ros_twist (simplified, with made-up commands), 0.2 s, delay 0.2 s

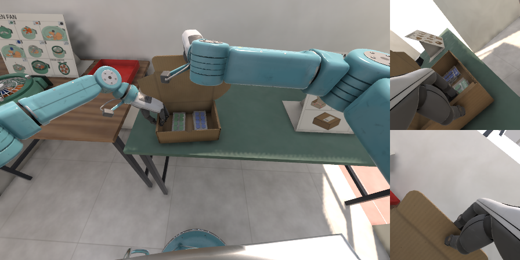R 625 -32 271, 58 2 -81, 81 3 58, 0, tips 15 37 124, 21 50 126, 4 50 123. L 554 100 63, 0 -7 -100, 1 100 -7, 4, tips 15 -37 124, 21 -55 125, 5 -56 125. Base. Camera 165 -7 513, 60 -6 -80, -9 -100 0

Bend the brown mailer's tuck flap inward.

right_twist: {linear: {x: -0.041, y: 0.001, z: -0.052}, angular: {x: 0.04, y: -0.63, z: 0.01}}
right_gripper: {position: 0.000}
right_thumb: {thumb_x: 0.000, thumb_y: 0.000, thumb_z: 0.000}
right_index: {index_x: 0.000, index_y: 0.000, index_z: 0.000}
right_middle: {middle_x: 0.000, middle_y: 0.000, middle_z: 0.000}
left_twist: {linear: {x: 0.000, y: 0.000, z: 0.000}, angular: {x: 0.00, y: 0.00, z: 0.00}}
left_gripper: {position: 0.000}
left_thumb: {thumb_x: 0.000, thumb_y: 0.000, thumb_z: 0.000}
left_index: {index_x: 0.000, index_y: 0.000, index_z: 0.000}
left_middle: {middle_x: 0.000, middle_y: 0.000, middle_z: 0.000}
cmd_vel: {linear: {x: 0.000, y: 0.000}, angular: {z: 0.00}}
